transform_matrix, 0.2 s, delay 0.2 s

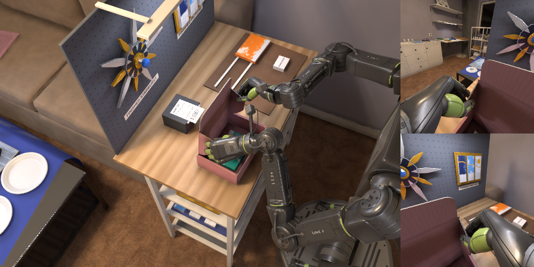R 564 -55 195, 56 33 -76, 62 -77 12, 0, tips 19 42 123, 16 58 126, 4 52 125, -12 49 120, -28 49 109. L 556 153 188, 60 -28 -75, -53 -84 -12, 0, tips 22 -45 123, 21 -62 128, 4 -52 125, -12 -50 120, -28 -50 110. Base. Camera 212 681 1222, 32 -44 -84, -86 -51 -6
right matrix: 0.547 0.621 0.561 0.564 0.538 -0.774 0.333 -0.055 0.642 0.119 -0.758 0.195; gripper: 0.000; thumb: 0.019 0.042 0.123; index: 0.016 0.058 0.126; middle: 0.004 0.052 0.125; ring: -0.012 0.049 0.120; little: -0.028 0.049 0.109
left matrix: 0.592 -0.535 0.603 0.556 -0.473 -0.836 -0.278 0.153 0.653 -0.121 -0.748 0.188; gripper: 0.000; thumb: 0.022 -0.045 0.123; index: 0.021 -0.062 0.128; middle: 0.004 -0.052 0.125; ring: -0.012 -0.050 0.120; little: -0.028 -0.050 0.110
base: 0.000 0.000 0.000

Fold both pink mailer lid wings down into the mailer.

right matrix: 0.533 0.649 0.543 0.563 0.546 -0.754 0.365 -0.046 0.646 0.102 -0.757 0.193; thumb: 0.011 0.061 0.114; index: 0.020 0.035 0.117; middle: 0.005 0.044 0.121; ring: -0.012 0.048 0.120; little: -0.027 0.049 0.109
left matrix: 0.572 -0.562 0.598 0.556 -0.482 -0.819 -0.310 0.144 0.664 -0.111 -0.739 0.188; thumb: 0.010 -0.063 0.114; index: 0.019 -0.036 0.118; middle: 0.005 -0.048 0.122; ring: -0.012 -0.049 0.120; little: -0.028 -0.051 0.110
